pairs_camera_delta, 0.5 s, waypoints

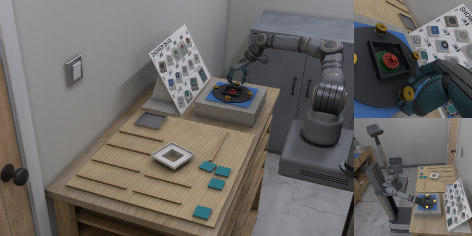R 272 -162 1977, -2 87 50, -99 5 -14, 35, tips 12 16 105, 18 64 105, 4 63 105. Base. Camera 947, 2 -86 -50

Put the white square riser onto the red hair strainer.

position x=-4 y=-23 z=-22 rotation rx=+0.0 ry=-0.5 rz=-0.2 grip=+46 thumb thumb_x=+0 thumb_y=-27 thumb_z=-1 index index_x=-1 index_y=+24 index_z=+0 middle middle_x=+0 middle_y=+27 middle_z=+0 | base forward=+0 left=+0 turn_left=+0.0
